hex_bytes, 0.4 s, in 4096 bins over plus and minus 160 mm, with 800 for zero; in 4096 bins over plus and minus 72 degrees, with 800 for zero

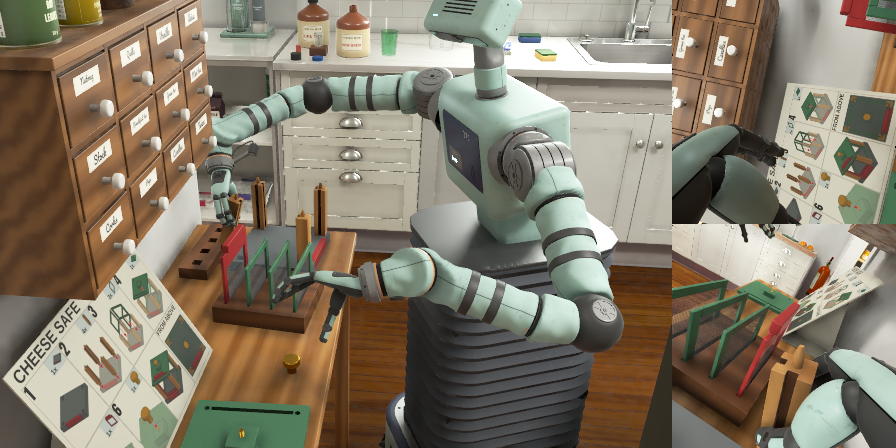R -238 706 1415, 31 95 -11, -24 -4 -97, 23, tips 13 22 104, 17 58 105, 3 57 105. L -58 643 926, -63 71 -32, 76 50 -41, 81, tips 13 10 103, 18 -89 104, 3 -90 105. Base. Camera 1583, 0 45 89, 100 0 0

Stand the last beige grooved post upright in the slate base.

84F7CF8377F59C97E2E5E800800800800800800800800800800800800800800800000800800800800800800800800800800800800
